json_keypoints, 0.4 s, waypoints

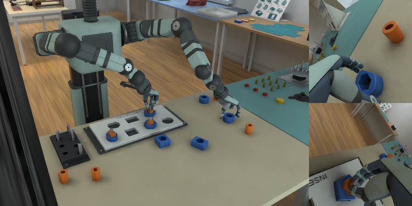R 372 139 63, -1 -1 -100, -34 94 0, 9, tips 12 28 104, 20 49 105, 5 49 105, -9 34 50. L 572 448 28, 0 1 -100, -25 -97 -1, 69, tips 13 2 105, 20 -80 106, 5 -80 106, -8 -34 55. Base. Camera 1344 -406 698, -75 44 -49, 50 87 1
{"right": {"points": [373.5, 139.1, 182.7, 377.1, 125.1, 62.7, 367.3, 151.9, 62.6], "thumb": [12.0, 28.0, 104.1], "index": [19.9, 49.4, 104.8], "middle": [5.4, 48.9, 104.9], "ring": [-8.6, 33.8, 49.8]}, "left": {"points": [572.1, 447.7, 147.5, 561.1, 405.1, 27.3, 583.0, 491.5, 27.7], "thumb": [12.7, 1.8, 104.6], "index": [20.0, -79.8, 105.7], "middle": [5.1, -80.1, 105.7], "ring": [-8.2, -34.0, 55.0]}, "base": [0.0, 0.0, 0.000]}

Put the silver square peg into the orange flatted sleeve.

{"right": {"points": [373.5, 139.3, 183.0, 377.5, 123.9, 63.0, 366.7, 153.3, 62.9], "thumb": [12.1, 26.3, 104.4], "index": [20.0, 50.5, 104.9], "middle": [5.5, 50.0, 105.1], "ring": [-8.7, 34.5, 49.2]}, "left": {"points": [572.3, 447.7, 147.3, 564.6, 418.2, 27.1, 579.9, 478.5, 27.4], "thumb": [12.9, -13.2, 104.7], "index": [20.0, -65.7, 105.7], "middle": [5.1, -65.4, 105.7], "ring": [-8.2, -33.6, 54.8]}}
